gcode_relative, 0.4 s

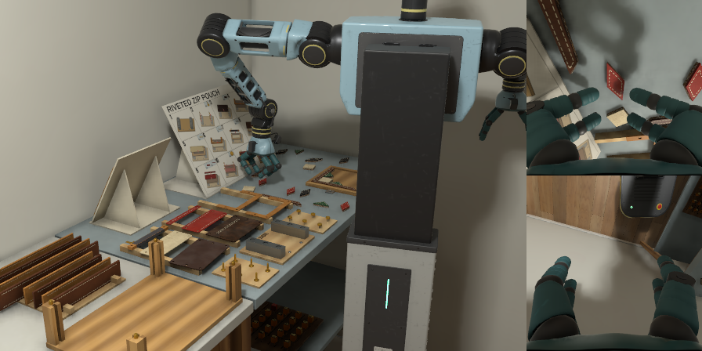R 304 -274 195, 0 0 -100, 0 100 0, 112, tips 19 -66 131, 19 66 131, -19 66 131, -19 -66 131. L 230 441 23, -8 4 -100, -44 -90 0, 33, tips 19 25 109, 19 -25 109, -19 -24 109, -19 24 109. Base. Camera -1571 -73 739, 90 25 -35, 27 -96 0

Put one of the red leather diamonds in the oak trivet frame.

T1 G91 G1 X0.3 Y0.0 Z-0.1
T2 G91 G1 X-0.5 Y-0.1 Z-1.8 A-0.1 B0.0 C-0.2 S33.1
T2 M100 (thumb) 0.0 -1.1 -1.0
T2 M100 (index) 0.0 1.5 -0.4
T2 M100 (middle) 0.0 1.1 -0.4
